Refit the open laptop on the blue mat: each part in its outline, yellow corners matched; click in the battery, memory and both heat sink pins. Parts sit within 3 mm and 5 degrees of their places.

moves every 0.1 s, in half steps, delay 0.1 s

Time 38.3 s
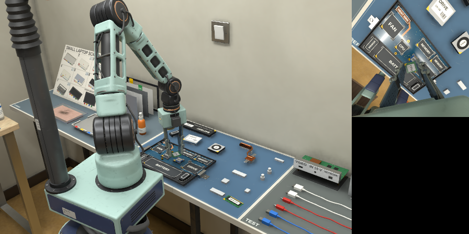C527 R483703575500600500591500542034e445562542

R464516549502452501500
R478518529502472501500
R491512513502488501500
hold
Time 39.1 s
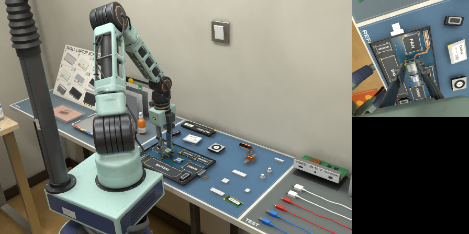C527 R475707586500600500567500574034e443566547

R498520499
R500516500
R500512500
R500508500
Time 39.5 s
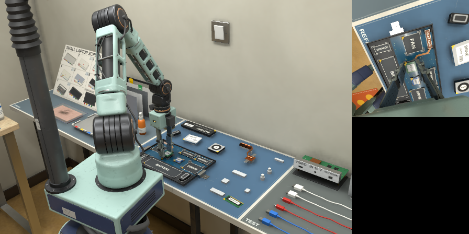C527 R475711586499600499567501574034e444568549

hold
hold
R500508500501500498510
R500508500501500498508
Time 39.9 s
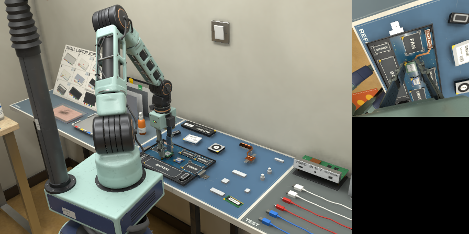C527 R475711586500600499567501574036e444568549

hold
hold
hold
hold
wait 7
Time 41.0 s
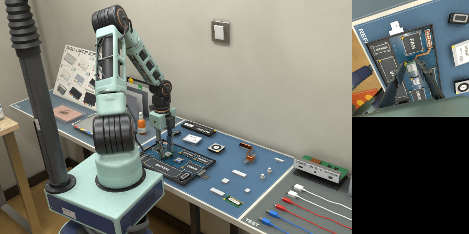C527 R475711586500600499567501574041e444568549

hold
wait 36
R500500500
R500488500
R509472509500500500526
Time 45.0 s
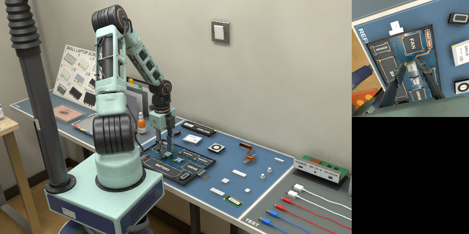C527 R475710586500600499567501574042e444568548

R525464526500498500500
R543472547500494500500e511510510
R560482567500492500500e522528527
R567494575500490500500e533540537
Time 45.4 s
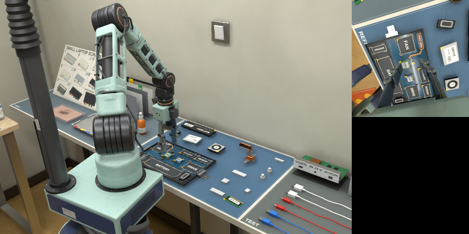C527 R482704594500600499565501576068e446570550

R572498580503490499500e539546538
R567502575503490499500
R554504561501492498500
R542506549501494498500
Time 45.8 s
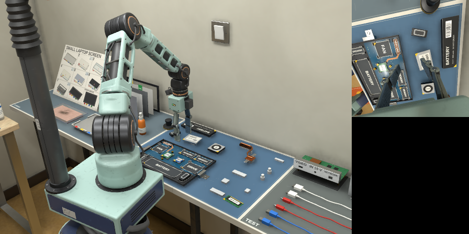C527 R496704610500600499559501581068e455580558

R530508533
R518508518
R505504507503500499500
hold
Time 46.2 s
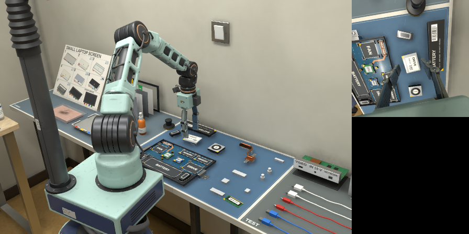C527 R502705617500600499558501582068e458585560

hold
R500500500
R504508497
R508524493
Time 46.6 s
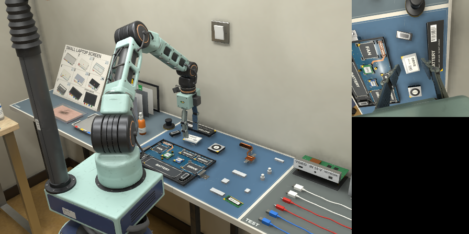C527 R502705617500600500557500582068e458585560

R508534493
R505532496
R501520498
hold
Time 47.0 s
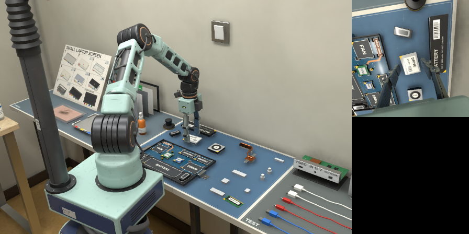C527 R503712616500600500558500582068e460588562

R500502500
R500502500500502500479
hold
R500500500500500500500
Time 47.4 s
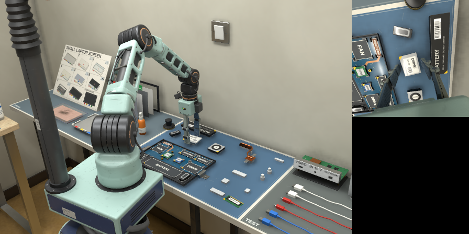C527 R503712616500600500558500581063e460588562

hold
hold
R500500500
R500500500500500500491
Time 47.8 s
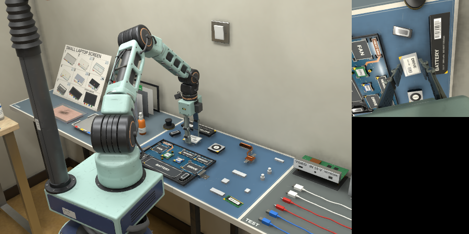C527 R503712616500600500558500581053e460588562

hold
hold
hold
hold
R500486500
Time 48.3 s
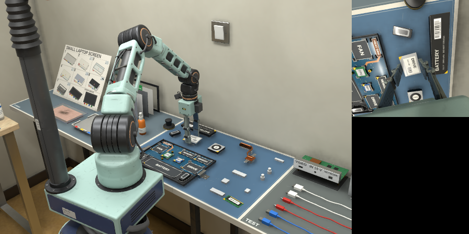C527 R503712616500600500558500581053e460588562

R500470496e488482492
R498458474
R497458449500502500500
R498470420500506500500
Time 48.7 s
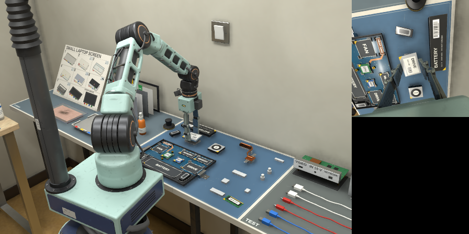C527 R503706612501600500558500581053e458580557

R498484400497508501500
R497494388497508501500
R497498388497508501500e500452457
R495502387497508501500e501458458
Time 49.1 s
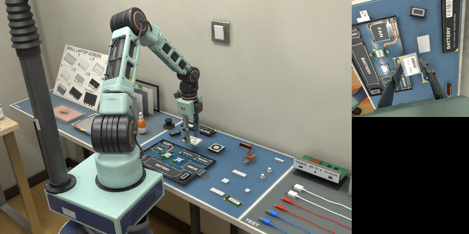C527 R502703593500600500562499578053e458570550

R496502390500506500500e507462456
R497506402500506500500e512470463
R496512419497504501500e515482474
R497518449497502501500
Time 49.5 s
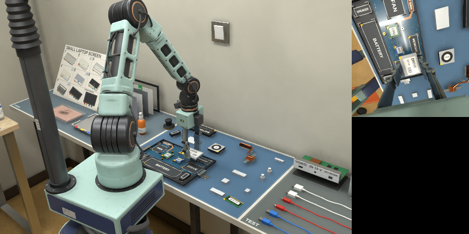C527 R501703567500600501566499575053e461560539

R499520470
R500512487
hold
hold
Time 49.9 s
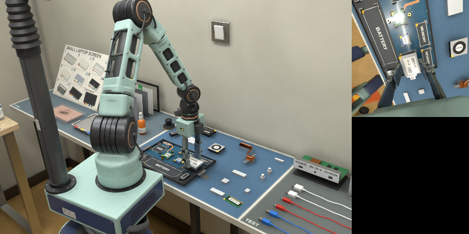C527 R501707561500600500567500575053e463561538

hold
R498512504498502499500
R495522504
R496522503
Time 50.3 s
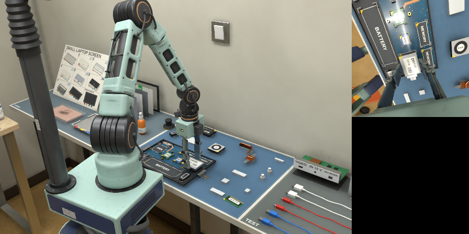C527 R500709562500600499567500574053e463563541

R499516502
R500512500
R500510500
hold
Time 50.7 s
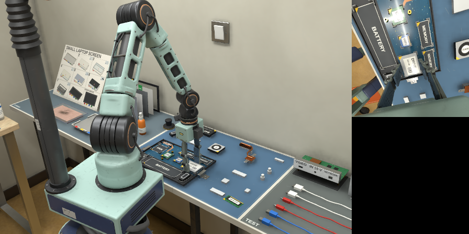C527 R500712562501600499567500574053e464564542

hold
R500502500500500500510
R500502500500500500508
hold
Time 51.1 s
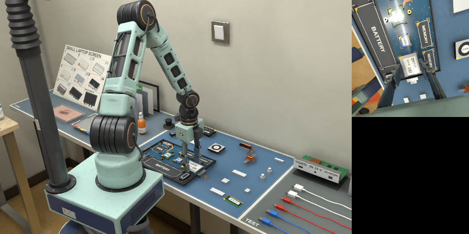C527 R501712562501600500567500574059e465564542

R498502499
R498494499
R500480500
R508466511500500500507
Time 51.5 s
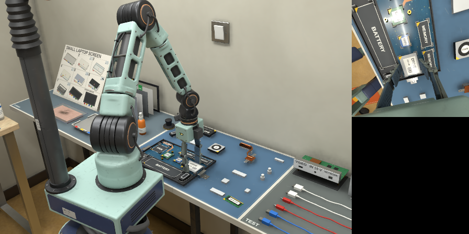C527 R500710562501600500567500574061e464563541

R524460528
R542466549
R562478568e507526530
R572490580e518544543
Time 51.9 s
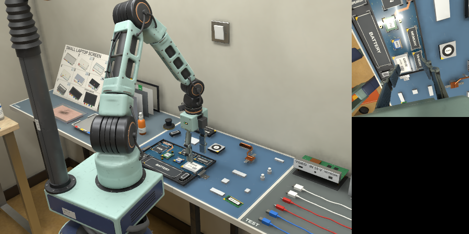C527 R507704570501600500567500574068e462562540

R572498584e527550543
R568502578e532550539
R556504567e529546531
R543506551e524540524
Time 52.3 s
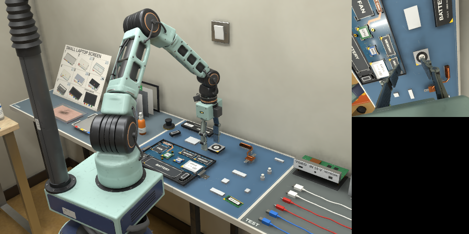C527 R524703589500600499567501574068e469575552

R530508533e519528516
R519506521e513516509
R506504510e505506503
hold
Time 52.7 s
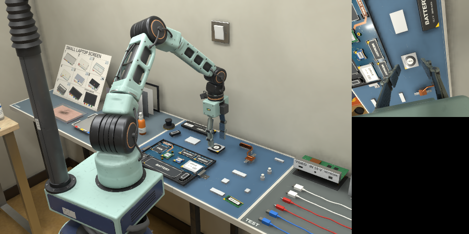C527 R528705594500600499567500574068e472580554

hold
hold
R497516501
R495532502
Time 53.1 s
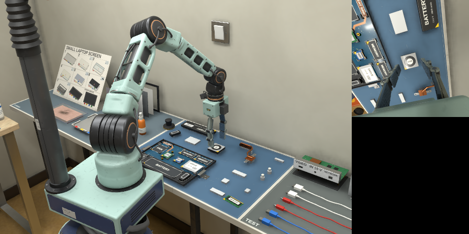C527 R528706594501600500567500574068e472580554

R497534501
R498524499
R500512500
hold
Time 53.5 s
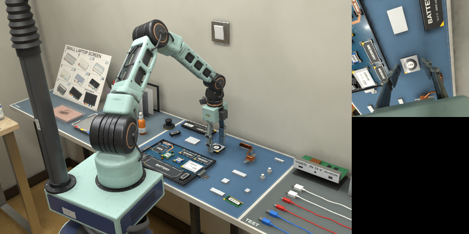C527 R527711594501600499567500574068e473583556

hold
R500500500500500500479
hold
hold
hold
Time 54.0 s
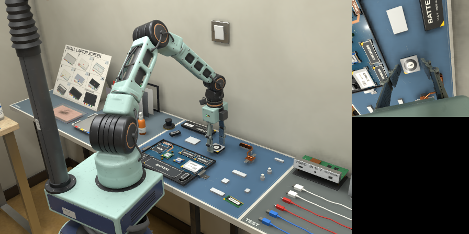C527 R527711594501600500567500574057e473583556

hold
hold
R500500500500500500491
hold
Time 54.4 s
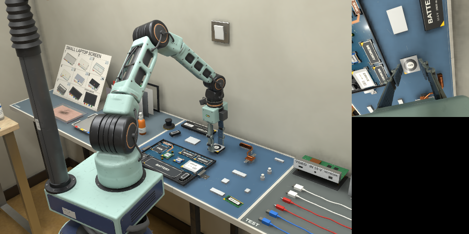C527 R527711594501600500567500574053e473583556

hold
R500486500
R496472500500504500500
R479462502500514500500
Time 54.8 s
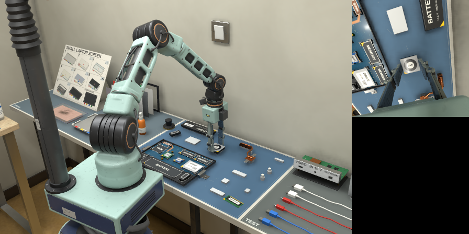C527 R527710594501600500567500574053e473583555

R457462505500528500500e453474496
R427470510499548502500e432476501
R407482511499564502500e419480504
R400492511500576500500e412488504
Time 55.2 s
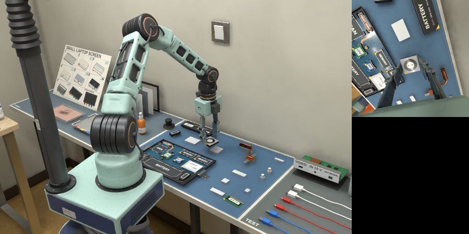C527 R515702595500600500586500552053e459576554

R403498513500580500500e415496504
R401500512501584503500e416500502
R404500511501582503500
R401502512501582503500
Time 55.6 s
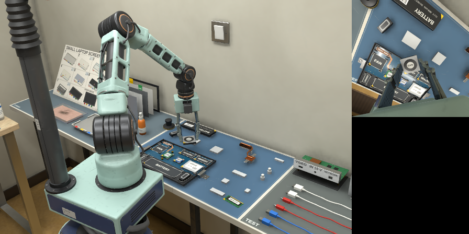C527 R497702598500600500600500502053e445575555

R400504511499578502500
R407508511499566502500
R419512508500552500500e434516493
R447518507500534500500e455518499
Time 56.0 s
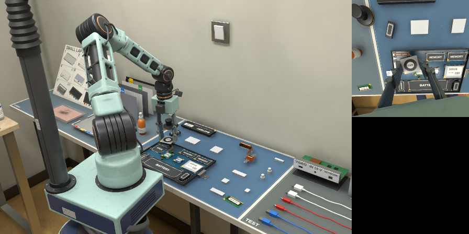C527 R473703600500600500583500444053e424577552

R469520504501520503500e478516504
R487512503501508503500e494508504
Re500502500
R500500500500500500500
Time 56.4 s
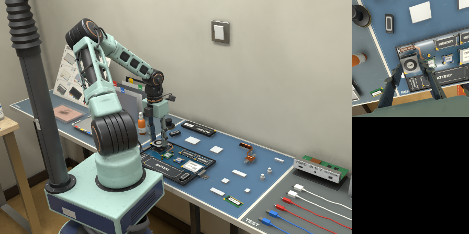C527 R467706601499600500574500433053e421579553

hold
R502502501
R503512499
R504522497
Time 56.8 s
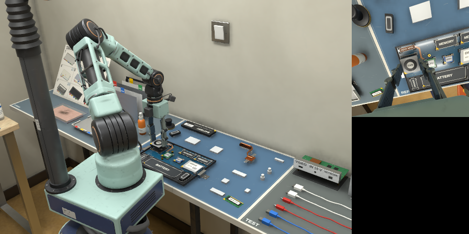C527 R468707601500600500574500433053e421580553

R503522499
R502516501500502500500
R500510500
R500508500500500500500
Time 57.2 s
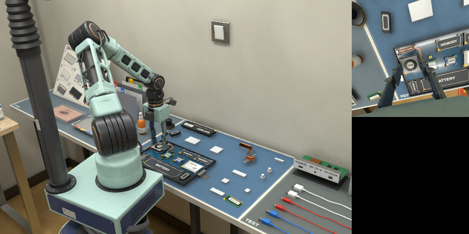C527 R468711601499600499574500432053e422582555

R500506500
hold
hold
R500506500500500500510
R500506500500500500508
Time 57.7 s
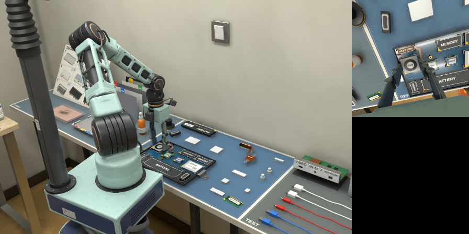C527 R468711601499600500574500433053e422582555

hold
hold
R500494500498500499500
R500478500
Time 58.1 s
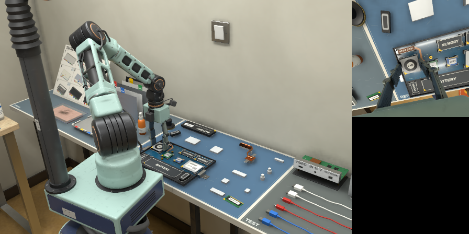C527 R468711601499600500574500433061e422582555

R507466517500504500475
R523462543500512500500
R539472572500524500500
R550486591500532500500e526558545
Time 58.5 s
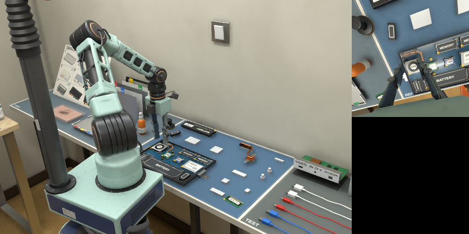C527 R473704610499600500567500426036e424583557

R553498597500534500500
R546508585500528500500
R536512566503522499500
R523516543503514499500
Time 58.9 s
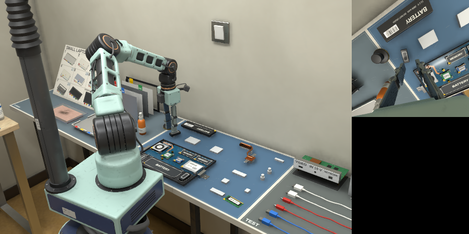C527 R483704628500600499549499413036e433598566

R510516523
R504510509
R501502503
hold
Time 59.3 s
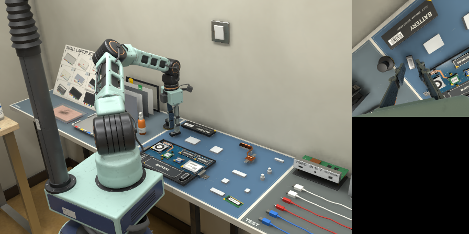C527 R484707631500600499547500412036e435601568

hold
R501508498
R502516496
R502520496
R500520500
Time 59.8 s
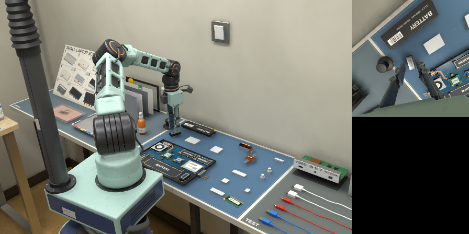C527 R484709631500600499547500412036e436602568

R500514500
hold
R500500500
R500500500500500500480
